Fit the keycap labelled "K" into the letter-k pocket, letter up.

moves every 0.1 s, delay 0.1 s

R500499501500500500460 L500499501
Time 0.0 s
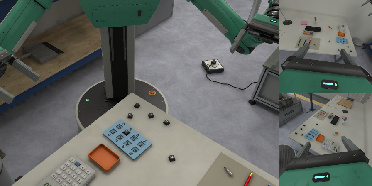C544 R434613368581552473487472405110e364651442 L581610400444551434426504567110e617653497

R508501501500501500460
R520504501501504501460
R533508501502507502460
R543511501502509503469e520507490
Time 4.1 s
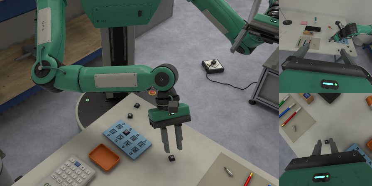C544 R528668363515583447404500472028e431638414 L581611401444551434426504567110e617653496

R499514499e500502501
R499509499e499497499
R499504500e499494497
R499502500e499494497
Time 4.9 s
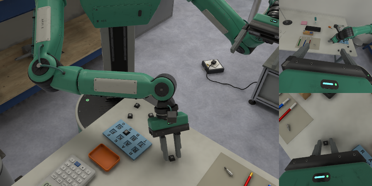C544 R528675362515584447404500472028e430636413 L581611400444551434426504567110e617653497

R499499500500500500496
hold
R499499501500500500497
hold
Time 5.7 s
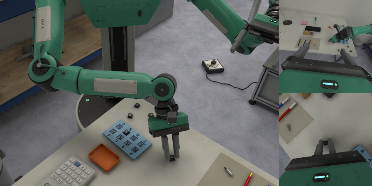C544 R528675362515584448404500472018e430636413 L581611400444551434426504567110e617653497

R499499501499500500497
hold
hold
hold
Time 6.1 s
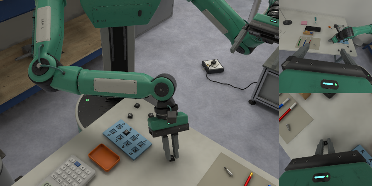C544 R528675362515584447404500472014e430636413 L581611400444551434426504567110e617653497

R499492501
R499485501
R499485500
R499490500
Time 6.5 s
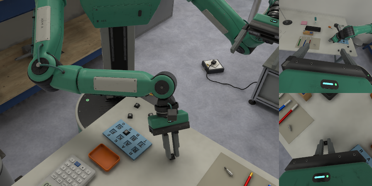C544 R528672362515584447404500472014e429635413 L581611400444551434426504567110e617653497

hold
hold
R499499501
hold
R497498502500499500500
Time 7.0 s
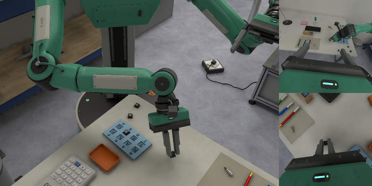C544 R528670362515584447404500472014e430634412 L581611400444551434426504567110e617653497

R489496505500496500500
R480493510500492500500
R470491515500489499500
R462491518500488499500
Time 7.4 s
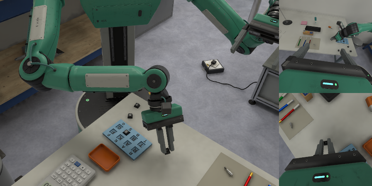C544 R523668364519584449407500464014e424634412 L581611400444551434426504567110e617653497

R459493519501488500500
R459494519500487500500
R458497520500487500500
R458500520500487500500
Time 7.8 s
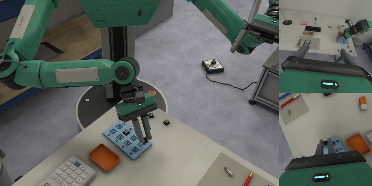C544 R506666372529583453415500448014e402634413 L581611401444551434426504567110e617653497

R460505519501485500500
R463509518501484500500
R475511512500487500500
R487511506500492500500
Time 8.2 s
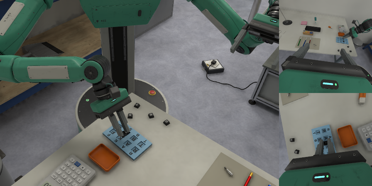C544 R490668379538584461428500431014e381634420 L581610401444551434426504567110e617653497

R496506502
R499502501
hold
hold
hold
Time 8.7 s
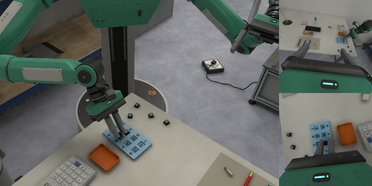C544 R488671380540584462431500428014e376634422 L581611400444551434426504567110e617653497

R499499501
hold
hold
hold
L499499501
hold
R500500501500499500500
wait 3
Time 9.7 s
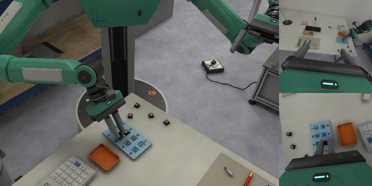C544 R488671380540584463432500427014e376634422 L581611400444551434426504567110e617653497

R500500501
R501501501
R501503501
R501503502
R501503502
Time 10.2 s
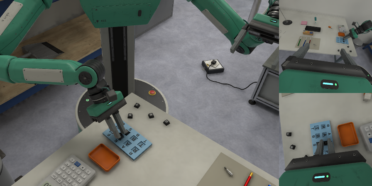C544 R489672380540584463432500427014e377634422 L581611400444551434426504567110e617653497

R500502501
R499502500
R499503500
R499504501
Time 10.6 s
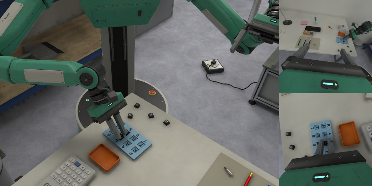C544 R489673380540584463432501427014e377635423 L581610401444551434426504567110e617653497

R499505501
R499505501500500501496
R499499500500500500509
hold
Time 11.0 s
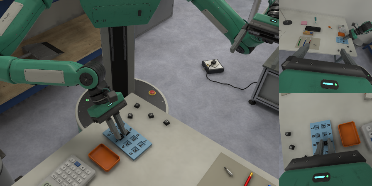C544 R489673380540583462432500427014e377635423 L581610401444551434426504567110e617653497

hold
R500499501
hold
hold
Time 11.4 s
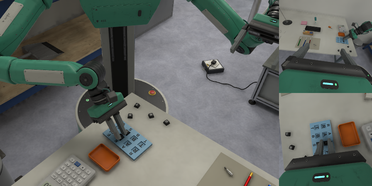C544 R489673380540583463432500427015e377635423 L581611400444551434426504567110e617653497

hold
R499499501
hold
hold
hold
R499499500
hold
hold
R499499501
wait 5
R499501501
R499502501
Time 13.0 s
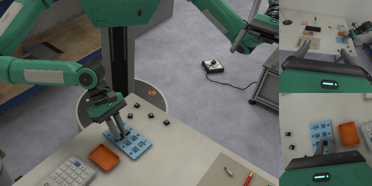C544 R489673380540583463432500427015e377635423 L581611400444551434426504567110e617653497

R499503501
R499502501
hold
hold
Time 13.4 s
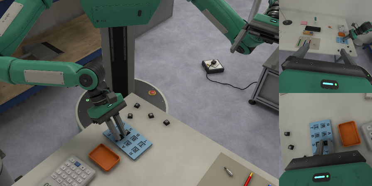C544 R489674380540583462432500427015e376636423 L581610401444551434426504567110e617653497

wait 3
R499501500500500500510
R499500500500500500503
R499499500500500500497
R499498501
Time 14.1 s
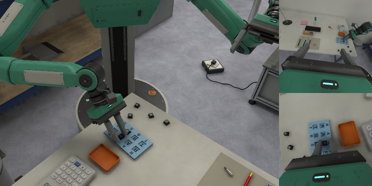C544 R489675380540583462432500427019e376636423 L581611400444551434426504567110e617653497

R499494501
R499488502500500500497
R498478502
R496470504
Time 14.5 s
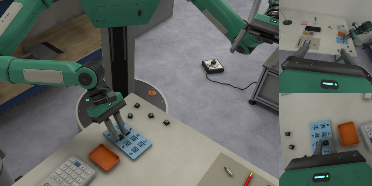C544 R489672380540583462432500427019e376635423 L581611400444551434426504567110e617653497

R495466506
R494467507
R494473506
R495481504
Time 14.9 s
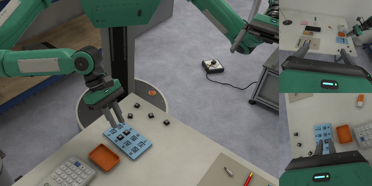C544 R487660382540583462431500427019e375630421 L581610401444551434426504567110e617653497

R497490503
hold
R499499501
hold
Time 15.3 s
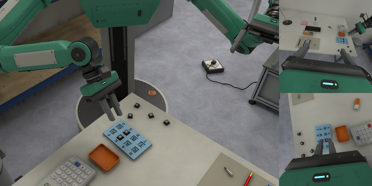C544 R485655383540583462431500427019e374627421 L581611400444551434426504567110e617653497

hold
hold
hold
hold
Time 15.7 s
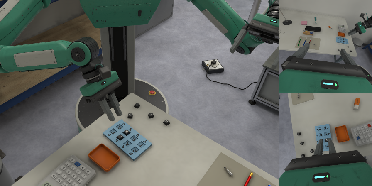C544 R485655383540583462431500427019e374627421 L581611400444551434426504567110e617653497

hold
hold
hold
hold
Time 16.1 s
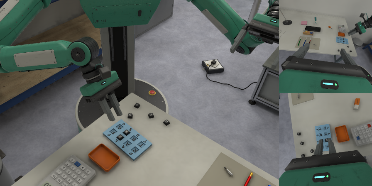C544 R485655383540583462431500427019e374627421 L581611400444551434426504567110e617653497

done
